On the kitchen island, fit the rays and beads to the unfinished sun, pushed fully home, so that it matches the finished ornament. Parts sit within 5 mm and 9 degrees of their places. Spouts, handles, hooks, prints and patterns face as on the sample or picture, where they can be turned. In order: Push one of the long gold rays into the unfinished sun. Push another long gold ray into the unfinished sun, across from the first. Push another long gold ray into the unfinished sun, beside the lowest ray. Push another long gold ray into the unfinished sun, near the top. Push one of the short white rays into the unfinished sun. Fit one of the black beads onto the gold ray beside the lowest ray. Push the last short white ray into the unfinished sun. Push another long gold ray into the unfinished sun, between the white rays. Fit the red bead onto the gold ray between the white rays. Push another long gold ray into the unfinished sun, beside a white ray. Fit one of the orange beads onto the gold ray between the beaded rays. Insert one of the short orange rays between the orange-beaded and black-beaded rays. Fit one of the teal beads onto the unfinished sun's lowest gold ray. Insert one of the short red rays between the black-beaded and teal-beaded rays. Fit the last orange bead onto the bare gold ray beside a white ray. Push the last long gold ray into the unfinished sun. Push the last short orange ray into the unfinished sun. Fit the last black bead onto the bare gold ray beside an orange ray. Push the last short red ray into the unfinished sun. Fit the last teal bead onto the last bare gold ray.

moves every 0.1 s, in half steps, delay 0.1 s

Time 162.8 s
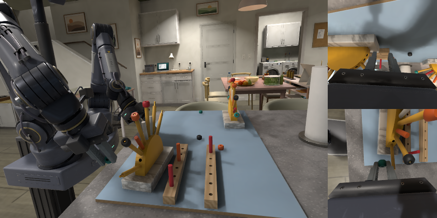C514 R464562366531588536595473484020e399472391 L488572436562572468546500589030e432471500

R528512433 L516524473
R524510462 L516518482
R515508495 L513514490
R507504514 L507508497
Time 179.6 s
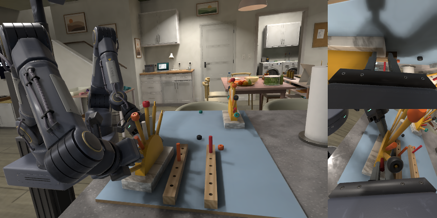C514 R479568376526551582590457499011e425489374 L493580427564568465546502589030e438476489

hold
hold
L495518504
L495508504
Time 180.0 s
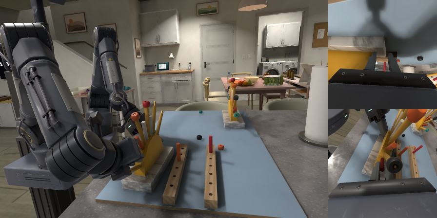C514 R479568376525551582590457499011e425489374 L493580427564569465546502589030e438476489

L497506504
R497492495502502499500
L496504502
hold
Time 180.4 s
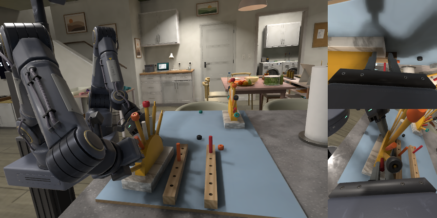C514 R479568376525551582591458499011e424489374 L493580427563570467546501589030e437476489

hold
R498498501500500500500
hold
hold
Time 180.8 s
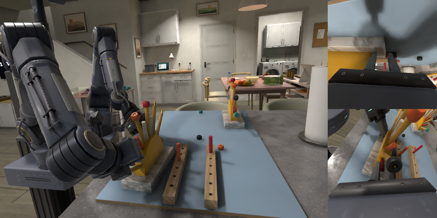C514 R479568376525551582591458499011e424489374 L493580427563570467546500589029e437476489

hold
R499498503
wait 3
R498498501500500500527
R497496499 L495500504
R496494495502500499500 L494496507
L492492511
R496494495 L488488512
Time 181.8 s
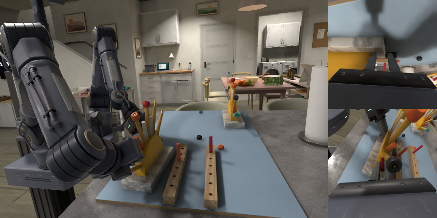C514 R479567375525551582591458499015e424489374 L492580427563571468546500589030e437475490

L487486515
R498498501 L486486518
R494490487 L487484519501500502500
R491480471 L490482520502500504500
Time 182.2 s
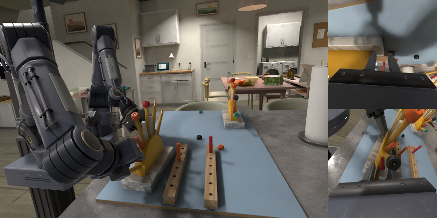C514 R479567375525551583590457499038e424489374 L490578429563571468546500589030e435473493

R488468452 L492484520503500505500
R494462445 L493486519503500505500
R511464457499500498500 L493484519503500505500
R530472484496498497500 L493484519502500504500
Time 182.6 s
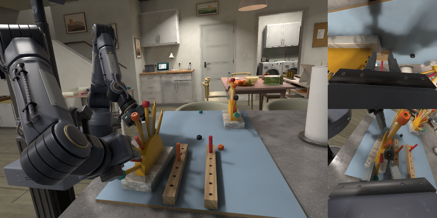C514 R477561365525551582590457499038e423491371 L488574434560573469546500589030e434471500

R548476513488492494500 L493484519502500504500
R560480533481486493500 L494484520503500505500
R563480550474480492500 L492484521503500505500
R561482553472478491500 L491484522503500505500
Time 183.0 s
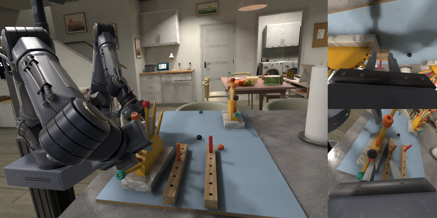C514 R487556365522556580589455507038e427491373 L487570437558576470546500589030e433470506

R558482557471478490500 L488482521503500505500
R556484557471478490500 L489482523503500505500
R553484556471478490500 L486482522503500505500
R554484558470478488500 L485482525503500507500
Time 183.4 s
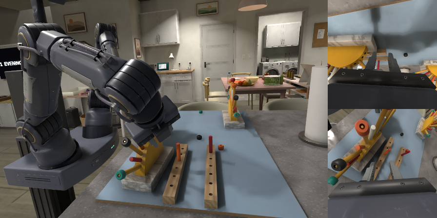C514 R500553376513571569583454532038e432488381 L485567442554579471547500589030e432469513

R553484561471478490500 L486480527503500507500
R553486561471478490500 L486480527503500507500
R553488561471478490500 L488480526503500507500
R553490559471478490500 L490478525503500507500
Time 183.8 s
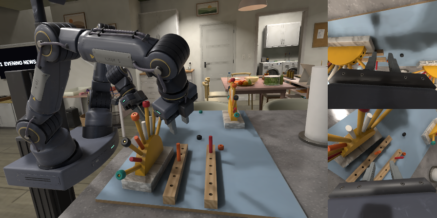C514 R512550389509584554572457555038e437487390 L483563447550582473547500588030e431468522

R553492561471478490500 L492476526503500505500
R554496558471478490500 L497478526503498505500
R555502560471476490500e543518562 L499476525505498506500
R553508559471478490500e541522563 L502476523505500506500
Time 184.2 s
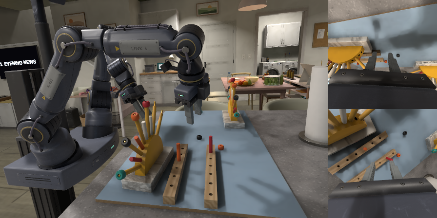C514 R523548399508592538560466572038e444489401 L481559451547585475547500589030e429468529

R555514560471478490500 L504476522503500507500
R553522556472478489500 L506478522503500507500
R551532551472478489500 L506478522503500505500
R547542548471478490500 L505480520503500505500
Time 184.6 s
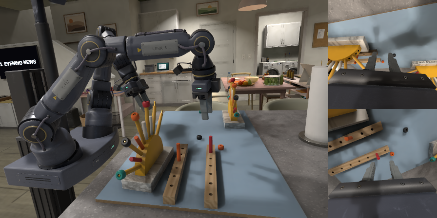C514 R535551412509598518545479587038e453495414 L482554456542588478546500589030e427469534

R545552543473480491500 L504480518503500505500
R540562537476482491500 L502484514
R531574527484488494500 L499486512501500502500
R525584524491492495500 L499486512501500502500
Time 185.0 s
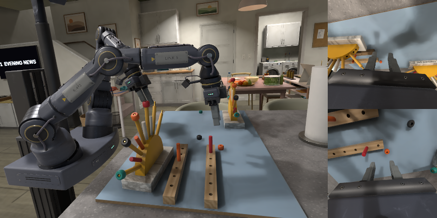C514 R546561422514599500529496596038e459503424 L484550460539590480546500589030e426469537

R516580515 L501488511
R508568507 L500490509
R502550504 L498492505
R498532501 L497494504502500499500
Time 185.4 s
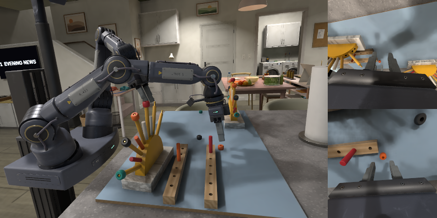C514 R551578426517598495524501597038e463510428 L484548463538590480546500589030e424469539

R497514499 L496496502
R497502499
hold
hold
hold
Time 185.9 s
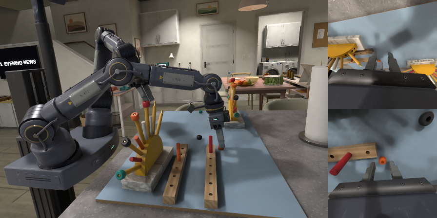C514 R551584426517598495524501597038e464511428 L484547464538590481546500589030e424470539

hold
L498500496
hold
hold
hold
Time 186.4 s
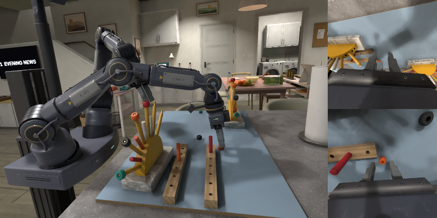C514 R551584426517598495524501597038e464511428 L484547463538591481546500589030e424469539

R496510502
R495522503
R495522503
R496514500
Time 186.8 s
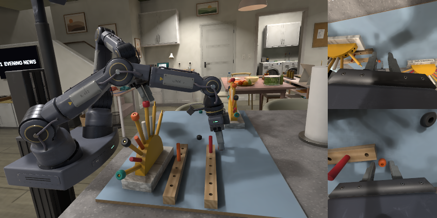C514 R551586427517598495524501597038e464511428 L484547463538590481546500589030e424469539

hold
R497500499
hold
hold
R497500499500500500462
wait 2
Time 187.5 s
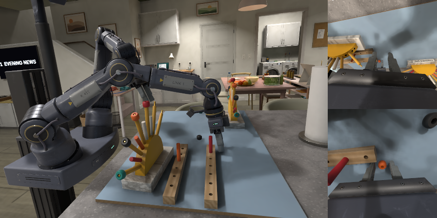C514 R551588427517598495524501597038e464512428 L484547463538590481546500589030e424469539

hold
hold
hold
R496488500 L496500495
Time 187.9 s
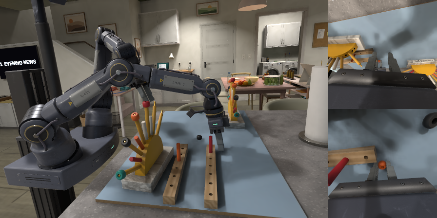C514 R551589427517598495524501597020e464512428 L484547463538590481546500589030e424469539

R494472501 L495504489
R484452499498496501500 L492514475498500496500
R467438496495488504500 L491530462496500491500
R447426490491480509500 L488542452494500487500
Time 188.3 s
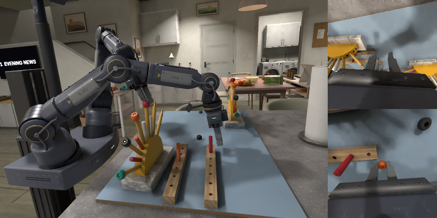C514 R548582427516598494522502598020e463508428 L484549460540590480546500589030e425469537

R431420484487472510500 L488546446493500486500
R420422481484468512500 L491546444490500485500
R413426480485468514500 L497544444490500485500
R410428483485468514500e432436501 L505542446491500486500
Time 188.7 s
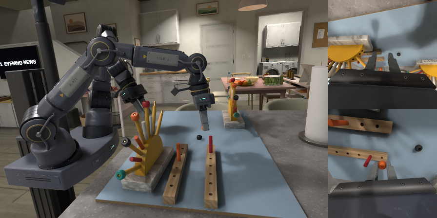C514 R533565424511599488500512599020e452494428 L482559448549584475546500589030e430468527

R410430488484468512500 L513540452493500486500
R408430493482468513500 L518540458493500486500
R409428495483468515500 L518538463492500488500
R412428497485468514500 L518534467492500488500
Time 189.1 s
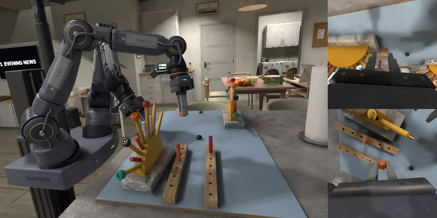C514 R514550421506597478475523594020e436480427 L485568438557577471546500589030e432469510

R415428498484468512500 L518534469494500487500e499514428
R425438500487476510500 L519532471496500491500e502516435
R436446501491484509500 L522532472497500495500
R455468499495492504500 L522526476496500497500
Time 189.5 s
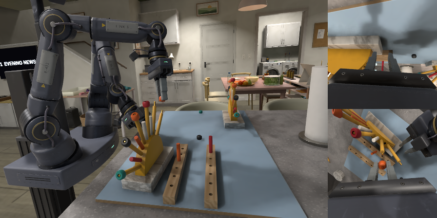C514 R497536421503595470455529584020e421472424 L490576431562572468546500589030e433472495

R478496495 L516518483
R491510495 L508508489
L503502496
hold
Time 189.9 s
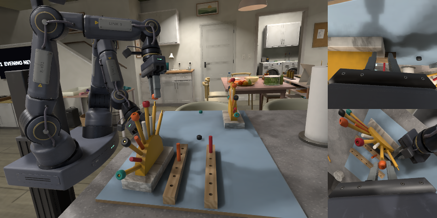C514 R493535420503595469453529583020e416470421 L493580427563571467546500589030e436475489

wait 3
L499498503
hold
R497500504
hold
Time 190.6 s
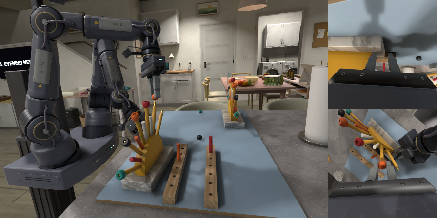C514 R493535420503595469453529583020e416470421 L493580428563571467546500589030e436475489

hold
R498498501
L498500501
L497506499
L497512499
L496516497
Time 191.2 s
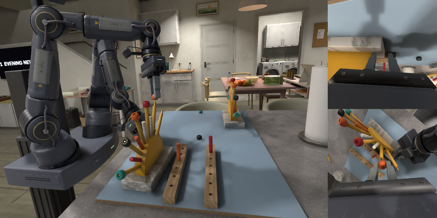C514 R493535420503595469453529583020e416470422 L493580428563570467546500589030e436475489

L496518497
hold
hold
hold
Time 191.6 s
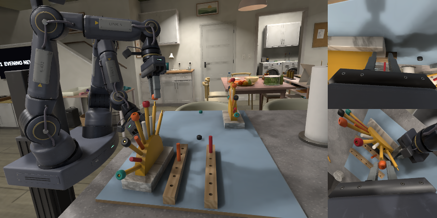C514 R493535420503595469453529583020e416470422 L493580427564569466546502589030e437476488

R499498498 L497522504
R500500496 L497526504
R499504494
R499508494 L495528504
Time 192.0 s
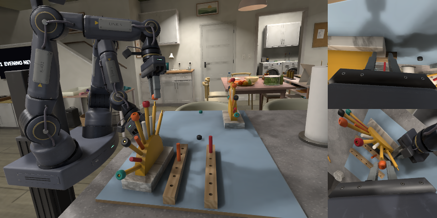C514 R493535420503595469453529583020e416470422 L493580427564569465546502589030e437476488

R499508494
R498506496
R498506496 L497528504
R497510495
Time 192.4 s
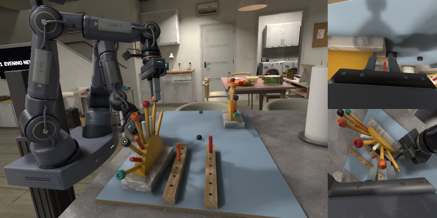C514 R493537419503595469453529583020e416470421 L493580427564568465546502589030e437476488

R497512495
R498514492
R498514492
R498512492
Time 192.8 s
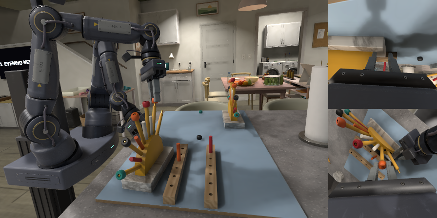C514 R493538419503595468453529583020e416470421 L493580427564568465546502589030e437476488

hold
hold
hold
R498508496
R499512494
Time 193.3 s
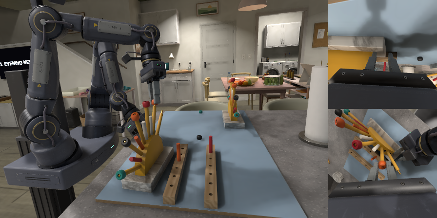C514 R493539418503595469453529583020e416470420 L493580427564568465546502589030e437476488

R498514492
R498514490
R498516490
R497520488
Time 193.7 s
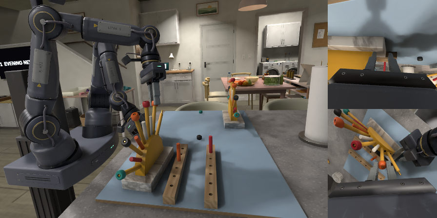C514 R493540418504595469453529583020e416470420 L493580427564568465546502589030e437476488

R496524487 L499530503
R495528485499500503500 L499530503
R496530482
R502502495501500502500
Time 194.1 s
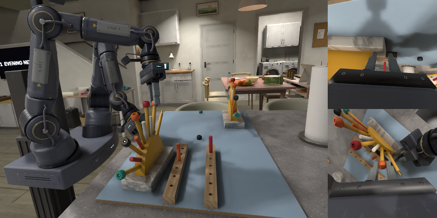C514 R493540418505595468452530583020e415470420 L493580427564568465546503589030e438476488

R500500496
R500502496
R498502496
hold
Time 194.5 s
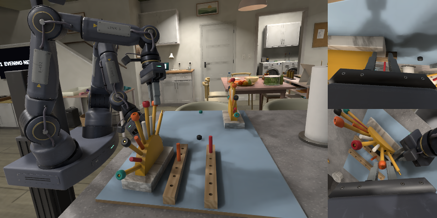C514 R493540418504595469452529583020e415470420 L493580426564568465546503589029e437476488

hold
R497504495499502503500
R497506495
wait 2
L496518502
